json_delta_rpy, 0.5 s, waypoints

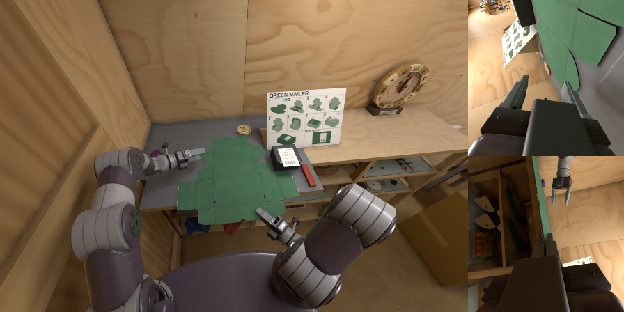R 315 -178 903, 82 57 0, 1 -1 100, 7. L 611 37 986, 38 -88 -28, 31 41 -86, 69. Base. Camera 20 -16 1614, 65 -13 -75, -19 -98 0

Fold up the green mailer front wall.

{"right": {"position": {"x": 2.1, "y": -5.2, "z": 0.2}, "rotation": {"roll": 0.2, "pitch": 0.0, "yaw": -0.1}, "grip": 0.00}, "left": {"position": {"x": 0.3, "y": 0.2, "z": -0.4}}, "base": {"forward": -0.2, "left": 0.0, "turn_left": 0.0}}
